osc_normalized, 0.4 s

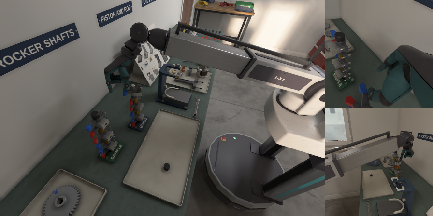R 827 369 237, -19 31 -93, 86 51 0, 21, tips 15 19 122, 15 75 123, 7 36 87, -8 32 78, -19 32 71. Base. Camera 499 749 624, 22 -66 -72, -93 -36 4

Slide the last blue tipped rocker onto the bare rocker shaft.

[-0.082, 0.048, 0.002, 0.000, 0.000, 0.000, 0.56, 0.005, 0.009, 0.000, 0.000, 0.000, 0.000, 0.000, 0.000, 0.000, 0.000, 0.000, 0.000, 0.000, 0.000, 0.000, 0.000, 0.000, 0.000]
